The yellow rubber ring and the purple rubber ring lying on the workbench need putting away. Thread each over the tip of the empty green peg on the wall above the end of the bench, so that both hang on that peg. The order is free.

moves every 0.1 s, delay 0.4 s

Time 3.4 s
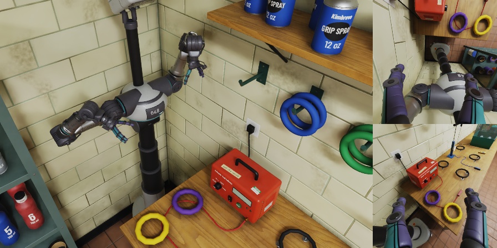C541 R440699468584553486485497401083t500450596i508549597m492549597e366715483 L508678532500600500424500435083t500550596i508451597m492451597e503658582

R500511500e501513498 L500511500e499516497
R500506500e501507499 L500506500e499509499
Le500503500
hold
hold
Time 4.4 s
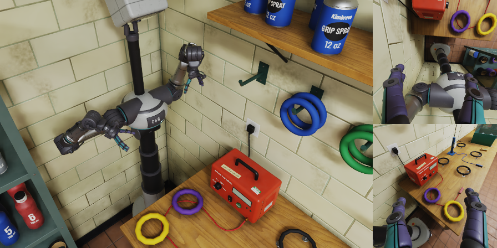C541 R440710468584553486485497401083t500450596i508549597m492549597e367727483 L508688532500600500424500435083t500550596i508451597m492451597e502672580

L500533469490511499500t500492500i500511500m500511500e515507491
L500533470489513499500t500494500i500504500m500504500e521511492
L501532471488514499500t500495500i500504500m500504500e518510493
L501532473487514498500t500498500i500501500m500501500e515509494
L500533474487514498500t500495500i500509499m500509499
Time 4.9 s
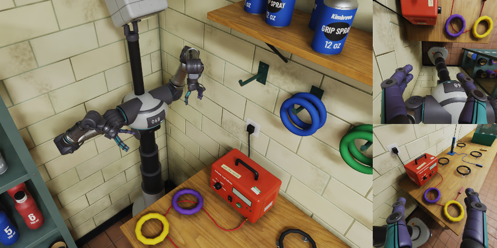C541 R440710468584553486485497401083t500450596i508549597m492549597e367727483 L507701520501600493420497441062t500537596i508464597m492464597e504672577

L500534475487514499500t500503500i500501500m500501500
L501535477488514499500t500500499i500501500m500501500
L501537479488513499500t500498500i500502500m500502500
L500538480487513499500t500484498i500512498m500512498
L499538482487514499500t500499500i500499500m500499500
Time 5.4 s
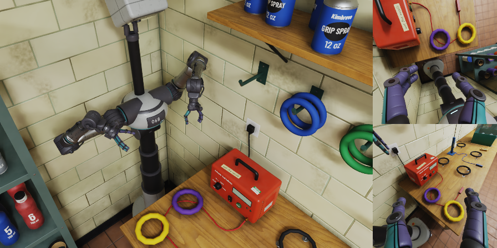C541 R440710468584553486485497401083t500450596i508549597m492549597e367727483 L507719505498596471407488466047t500531596i508472597m492472597e513678573

L499539484488514498500t500502500i500497500m500497500
L498540487488514498500
L497541489487514499500i500497500m500497500
L497542492487514499500
L497542494487514499500
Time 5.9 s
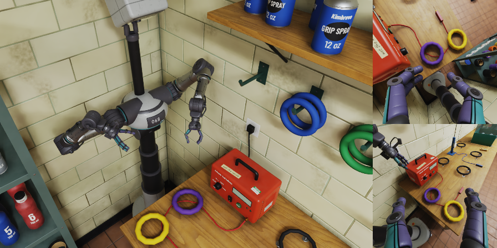C541 R440710468584553486485497401083t500450596i508549597m492549597e367727483 L507740493489586451401485495038t500525596i508476596m492476596e520685567

L495542497487514499500
L494542500488513499500e492514471
L493542502488513499500e493519471
L492542503487514498500
L491543505487514498500
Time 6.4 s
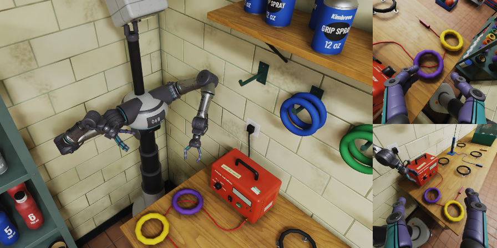C541 R440710468584553486485497401083t500450596i508549597m492549597e367727483 L505763488476573436404490525046t500529596i508472597m492472597e526695558

L490542505489513499500
L489539504492509500500
L490534502495505500500
L493523500
L496513498499501500500
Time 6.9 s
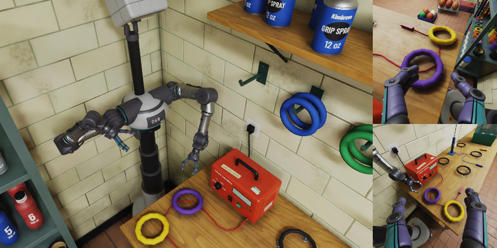C541 R440710468584553486485497401083t500450596i508549597m492549597e367727483 L500787490459558430414501550046t500529596i508472597m492472597e525710545

L498506499
L499502500
L500500500
hold
hold
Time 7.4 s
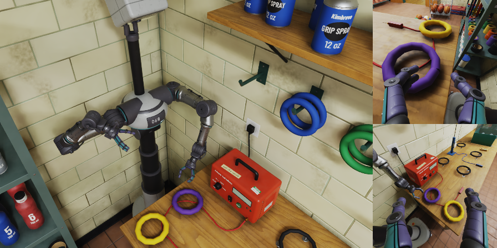C541 R440710468584553486485497401083t500450596i508549597m492549597e367727483 L496800490454554429418504557046t500529596i508472597m492472597e525726541

hold
L498501496
L496504491501499500500
L491509484503499499500
L488514478505499499500
L487520476506499500500
L487523478506499500500
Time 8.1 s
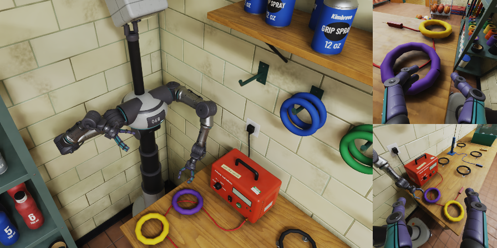C541 R440710468584553486485497401083t500450596i508549597m492549597e367727483 L495801489454554429418504556046t500529596i508472597m492472597e524727541

L489522483504500500500
L493518488
L495513492
L497509495
L499505498
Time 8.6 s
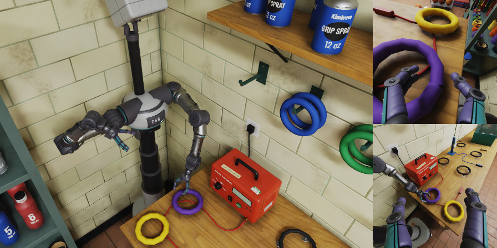C541 R440710468584553486485497401083t500450596i508549597m492549597e367727483 L489811478456561434417500555046t500529596i508472597m492472597e515735534

hold
hold
hold
Lt500497500i500504500m500504500
Lt500495500i500505500m500505500
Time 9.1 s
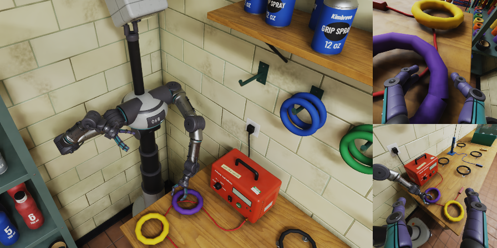C541 R440710468584553486485497401083t500450596i508549597m492549597e367727483 L487816474456561434417499556046t500529596i508472597m492472597e510743532

Li500505500m500505500
Lt500495500i500505500m500505500
Lt500498500i500505500m500505500
Lt500500499i500505500m500505500
Lt500501500i500505500m500505500
Li500505500m500505500
Li500505500m500505500
Li500505500m500505500
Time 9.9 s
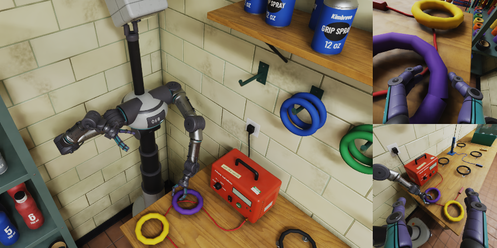C541 R440710468584553486485497401083t500450596i508549597m492549597e367727483 L487816474456561434417499556036t500525596i508478597m492478597e510743532

Li500505500m500505500
Li500505500m500505500
Li500505500m500505500
Li500505500m500505500
Lt500498500i500501500m500501500
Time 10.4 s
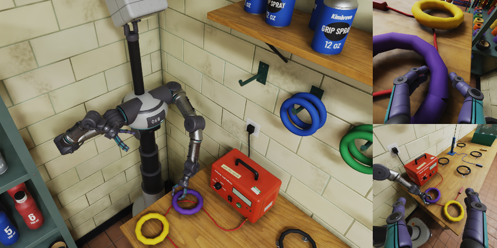C541 R440710468584553486485497401083t500450596i508549597m492549597e367727483 L487816474456561434417499556030t500526596i508485597m492485597e510743532

Lt500485497i500510496m500510496
Lt500473490i500518490m500518490
Lt500467483i500525485m500524485
L499497500i500525484
L499493500t500468483i500527483m500526484
L499485502t500469484
L499475506500500499500t500470485i500526484m500528483
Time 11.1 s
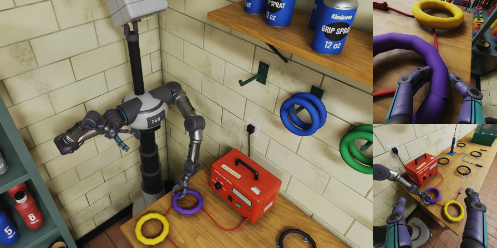C541 R440710468584553486485497401083t500450596i508549597m492549597e367727483 L487816474456561434417499556023t500524596i508490597m492490597e510743532

L497467512502499497500
L495460519506499493500t500471486m500529481
L496457523509500489500
L498459525510499487500
L501461524511498486500
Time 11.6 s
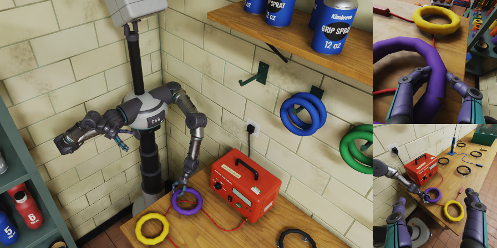C541 R440710468584553486485497401083t500450596i508549597m492549597e367727483 L486810475456561434417499555020t500521595i508490597m492489598e513736532

L504461523512498486500
L506460521511498486500
L508460519511499486500
L509459517512499486500
L511459514511499486500m500530480
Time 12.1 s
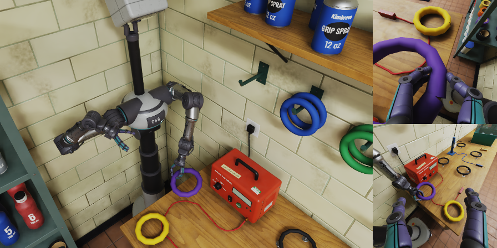C541 R440710468584553486485497401083t500450596i508549597m492549597e367727483 L485790486469576443416506554020t500521595i508491597m492489598e505704533

L513459512511499486500e500479528
L514459511511498486500e502484525
L515459509511498486500e498487521
L516459508512498486500
L516459507512499486500
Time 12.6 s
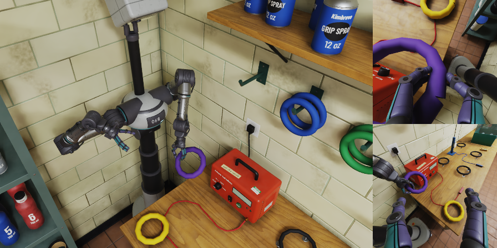C541 R440710468584553486485497401083t500450596i508549597m492549597e367727483 L491767498496593463418518555020t500521595i508491597m492489598e497682547

L515459506512499486500
L516459505512498486500
L516459505511498485500
L516459505511499485500
L515459504512499486500t500471487m500530479
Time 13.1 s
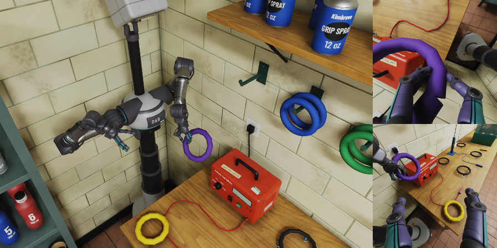C541 R440710468584553486485497401083t500450596i508549597m492549597e367727483 L499744503522596484423527557020t500521595i508491597m492489598e496675558

L515459504512498486500e497502493
L515459504511498486500e501504492
L516459504511498486500e497504492
L517457505511499487500
L517455506508499490500
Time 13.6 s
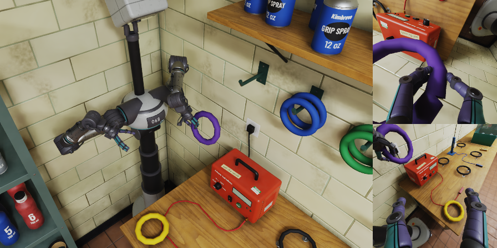C541 R440710468584553486485497401083t500450596i508549597m492549597e367727483 L508724505545589503429534561020t500521595i508491597m492489598e489674558

L517454508505499493500
L517457509
L515465509
L512475508
L508484506
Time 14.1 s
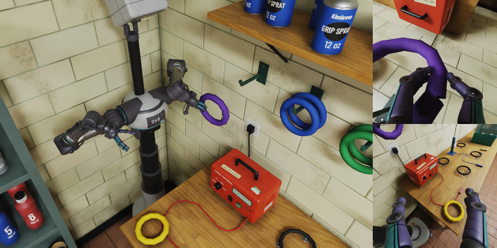C541 R440710468584553486485497401083t500450596i508549597m492549597e367727483 L517700508565573521436537567020t500522595i508492597m492489598e487676554

L505491504
hold
hold
hold
L503497498i500524485m500530478
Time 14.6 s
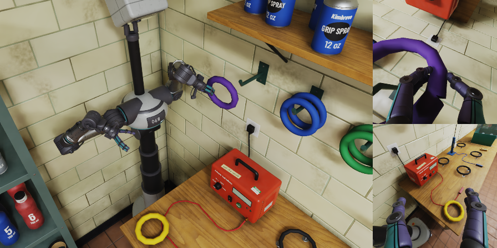C541 R440710468584553486485497401083t500450596i508549597m492549597e367727483 L525681512568570524437538567020t500522595i508492597m492489598e489678550

L507494496499501499500
L514492495496502500500
L520491496494504500500e511520480
L526491500492506499500e511505497
L529492506491507498500e509486520
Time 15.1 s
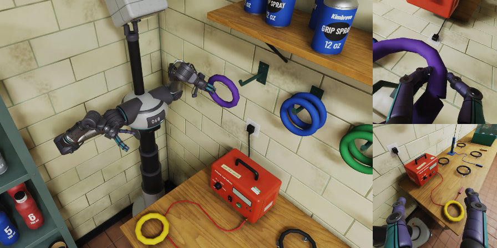C541 R440710468584553486485497401083t500450596i508549597m492549597e367727483 L526680513568570524437538567020t500522595i508492597m492489598e489679549

L529494512491506499500e509478534
L528498515492505500500e510480535
L527501516494503499500e510487529
L526503518e512493523
L525505519
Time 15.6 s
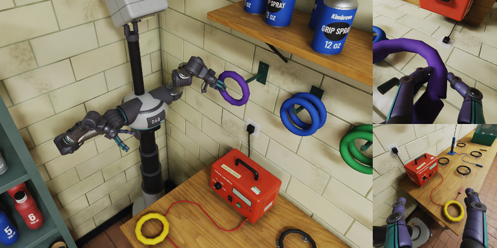C541 R440710468584553486485497401083t500450596i508549597m492549597e367727483 L538676511570571510443546568020t500522595i508492597m492489597e494682547

L524507519500501500500
L520509518
L516512515
L512512511
L508511507
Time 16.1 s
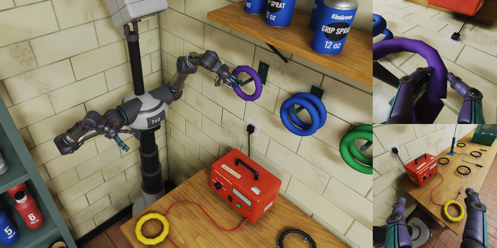C541 R440710468584553486485497401083t500450596i508549597m492549597e367727483 L553677520570571501447552566020t500522595i508492597m492489597e501675562

L504510504
L501507502
L500503501i500523485m500530477
hold
hold
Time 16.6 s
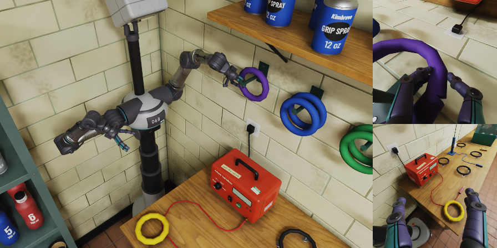C541 R440710468584553486485497401083t500450596i508549597m492549597e367727483 L562683527570571500447552567020t500522595i508492597m492489597e504674571

Lt500482495i500514494m500519490
L499499500t500498500i500501500m500502500
L498499500t500501500i500499500m500499500
hold
L499498501t500500499i500499499m500500499
L499498500t500501500i500499500m500500499
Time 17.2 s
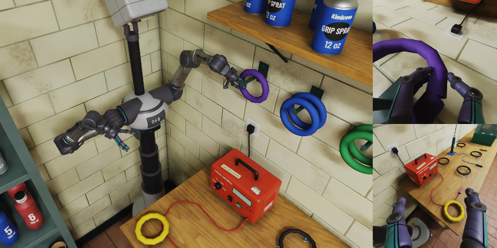C541 R440710468584553486485497401083t500450596i508549597m492549597e367727483 L562686528570571500447552567021t500523595i508492597m492489597e505674572

L496497499t500504500i500496500m500496499
L491495497t500508501i500489500m500489499
L483491494t500511500i500482500m500484499
L476486491500499500500t500512501i500481500m500484500
L470480493500497497500t500511500i500483500m500486500
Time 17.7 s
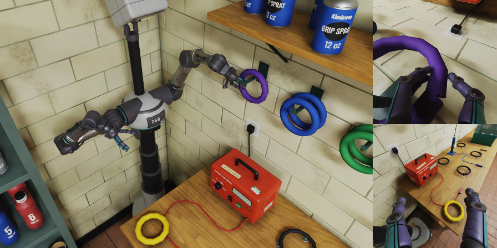C541 R440710468584553486485497401083t500450596i508549597m492549597e367727483 L562685528570571500447552567026t500525595i508490597m492487597e504674572

L466473497501494494500t500511500i500486500m500488500
L465467504502491491500t500510500i500487500m500488500
L468464511502490489500t500508500i500488500m500488500
L471463516501489489500i500488500m500488500
L475465518501490490500
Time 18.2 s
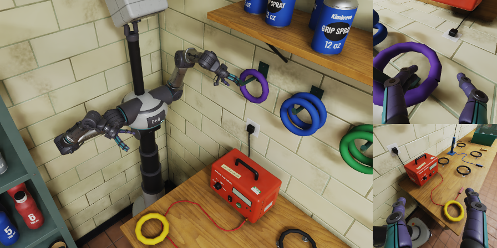C541 R440710468584553486485497401083t500450596i508549597m492549597e367727483 L549677525573569503447554565061t500540596i508468597m492468597e498672569

L479470516501492492500
L483476513501494494500
L489483509i500501500
L494490506
L498496503
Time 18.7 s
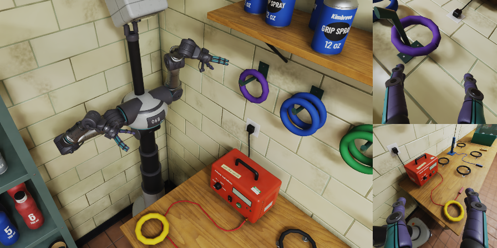C541 R440710468584553486485497401083t500450596i508549597m492549597e367727483 L533658532582554519446563557083t500550596i508450597m492450597e485671564

hold
L500499500
hold
hold
hold
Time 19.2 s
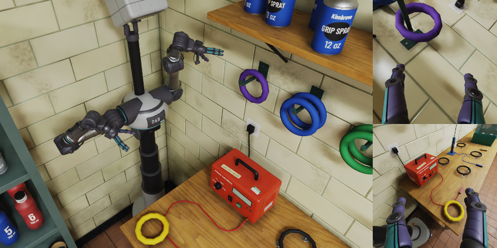C541 R440710468584553486485497401083t500450596i508549597m492549597e367727483 L529651536583550522447564555083t500550596i508451597m492450597e484673560

R502501498501500499500
R508503493503501498500
R515507485507502497500
R522513476510504496500
R528522468511506495500
R530534461512509494500
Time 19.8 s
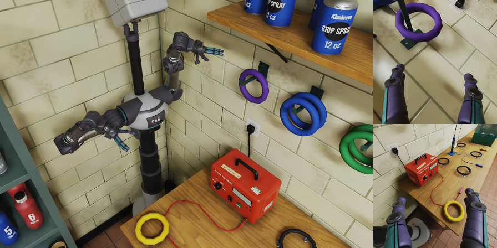C541 R441710468584552486485497401083t500450596i508549597m492549597e367727483 L529651536583550522447564555083t500550596i508451597m492450597e484673559

R527547455512513495500
R521561453510515497500
R513574454507516500500
R502583459503517503500
R489586466499515505500
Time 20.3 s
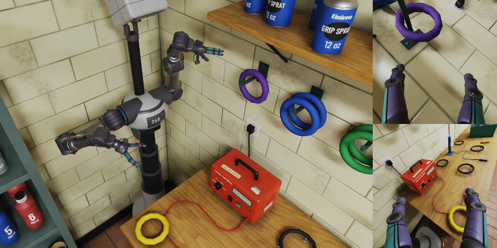C541 R452718455587548488478514403083t500450596i508549597m492549597e370724479 L529651536583550522447564555083t500550596i508451597m492450597e484673559

R478583476495512506500e515505490
R471575485493508507500e514505491
R468564492492505508500e514506493 L500500501
R468552498492502507500e511507494
R471539501493499506500e508507496
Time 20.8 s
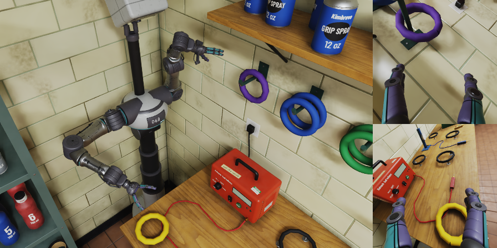C541 R457762429580551467450526418083t500450596i508549597m492549597e378725473 L529651536583550522447564555083t500550596i508451597m492450597e484673559

R478527503495498505500e506506497
R486516503497499503500e504504498
R494507502
hold
hold
